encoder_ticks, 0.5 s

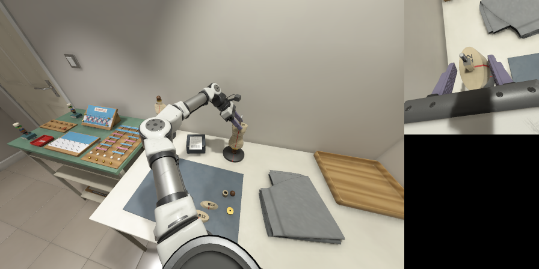R joints -39 99 94 66 37 76 74, 858 -95 240, -8 -70 -71, -99 11 0, 59. Torso joints 655. Base. Head 9 40. Camera 254 13 656, 75 12 -65, 15 -99 0
1605,3176,3115,2804,2470,2907,2894,59,655,0,0,2048,2149,2505

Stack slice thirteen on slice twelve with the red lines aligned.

1600,3187,3104,2788,2464,2932,2899,59,655,0,0,2048,2149,2505
